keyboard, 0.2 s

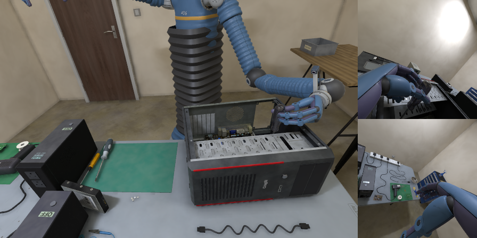R -557 -28 948, 0 100 0, -76 0 -65, 116, tips 15 -27 139, 23 111 142, 6 111 142, -11 112 137. L 298 359 531, -98 18 2, 3 6 100, 29, tips 14 -19 145, 24 -63 142, 6 -63 142, -10 -36 58. Camera 598, -5 55 83, 100 9 0

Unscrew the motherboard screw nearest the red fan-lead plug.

L> f2 x15
